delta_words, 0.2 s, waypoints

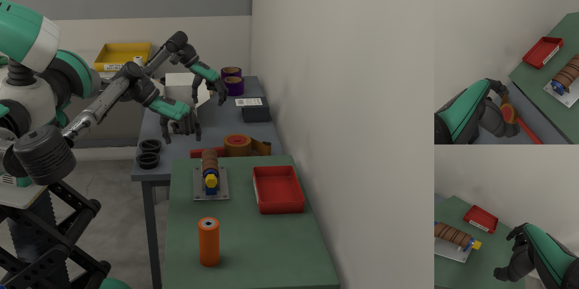R -99 577 1097, 14 99 -1, 98 -15 -12, 46, tips 15 5 124, 16 88 125, 6 44 75, -10 40 66, -21 39 59. L -38 618 1448, 0 100 0, -98 0 18, 70, tips 15 -4 124, 24 -88 125, 6 -90 125, -10 -40 66, -21 -39 60. Camera 819, -1 48 88, 100 1 0

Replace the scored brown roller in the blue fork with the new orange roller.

R right 16 down 47 away 18 ccw 3 tipright 8 close 7t500503500i500498500m500500500r500500499l500500500 L right 0 close 6t500495500i500503500m500502500r500500500l500500500
